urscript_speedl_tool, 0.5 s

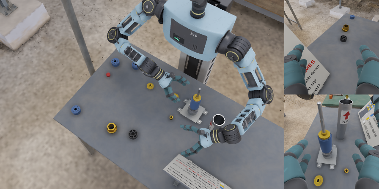R 162 1258 653, 76 50 -41, -48 0 -88, 97, tips 19 -57 131, 19 57 131, -19 57 131, -19 -57 131. L 164 1255 389, -87 50 3, 4 0 100, 112, tips 19 66 131, 19 -66 131, -19 -66 131, -19 66 131. Base. Camera 1477, -3 89 45, 100 3 0

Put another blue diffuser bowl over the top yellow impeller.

speedl(in_tool([-0.109, 0.145, -0.126, -0.62, 0.00, 0.36]), a=5) # right
rq_move(33) # right
set_thumb([0.000, 0.000, 0.000]) # right
set_index([0.000, 0.000, 0.000]) # right
set_middle([0.000, 0.000, 0.000]) # right
set_ring([0.000, 0.000, 0.000]) # right
speedl(in_tool([0.000, 0.000, 0.000, 0.00, 0.00, 0.00]), a=5) # left
rq_move(0) # left
set_thumb([0.000, 0.000, 0.000]) # left
set_index([0.000, 0.000, 0.000]) # left
set_middle([0.000, 0.000, 0.000]) # left
set_ring([0.000, 0.000, 0.000]) # left
set_base([0.000, 0.000, 0.000])
